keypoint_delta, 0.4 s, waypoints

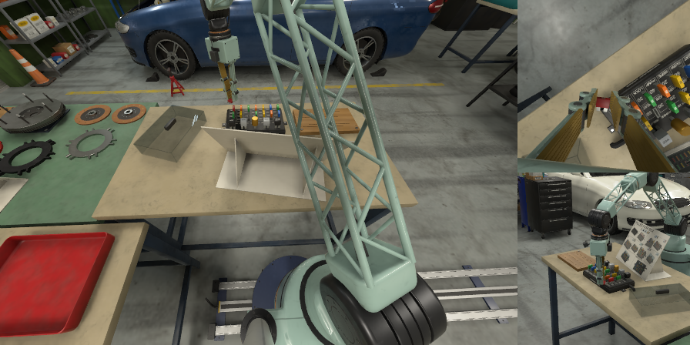R -138 493 837, 7 99 -8, 76 -10 -64, 28. Camera 583, 0 82 58, 100 0 0

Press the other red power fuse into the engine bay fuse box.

R511461430590487523553481510
